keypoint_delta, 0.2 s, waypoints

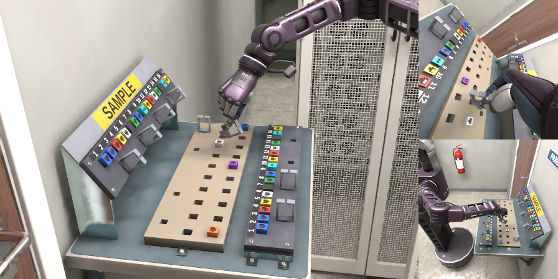R 32 486 992, -25 95 16, -54 0 -84, 2, tips 13 29 104, 13 49 105, 5 38 53, -9 35 47, -18 35 43. Base. Camera 597, -2 47 88, 100 5 0

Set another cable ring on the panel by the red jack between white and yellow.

R488497496523506487525506497t501511496i502489496m500500500r501499501l500500500 B500500499
